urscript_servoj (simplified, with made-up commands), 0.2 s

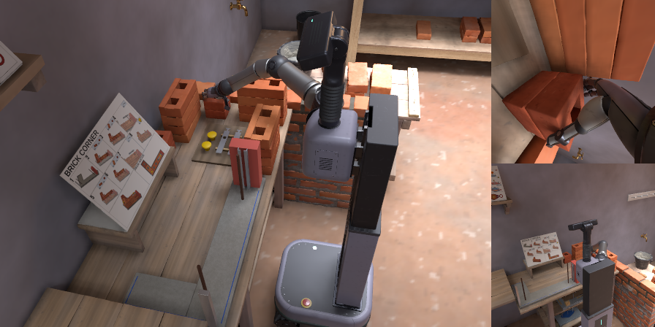R joints 103 46 25 57 -117 -22 41, 607 -507 93, -1 -58 -82, 100 -2 0, 81, tips 12 -14 101, 17 104 94, 3 101 99, -11 98 97. Torso joints 754. Base. Camera 10 1028 1344, 21 -66 -72, -97 -23 -7
servoj([1.7908, 0.8011, 0.4392, 1.0020, -2.0374, -0.3908, 0.7094])
rq_move(0)
set_thumb([0.012, -0.014, 0.101])
set_index([0.017, 0.104, 0.094])
set_middle([0.003, 0.101, 0.099])
set_ring([-0.011, 0.098, 0.097])
set_torso([0.754])
set_base([0.000, 0.000, 0.0000])

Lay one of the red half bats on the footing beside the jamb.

servoj([1.7929, 0.8043, 0.4371, 1.0038, -2.0355, -0.3902, 0.7061])
set_thumb([0.014, 0.014, 0.105])
set_index([0.017, 0.088, 0.101])
set_middle([0.003, 0.088, 0.102])
set_ring([-0.011, 0.094, 0.098])
set_base([0.000, 0.000, -0.0001])
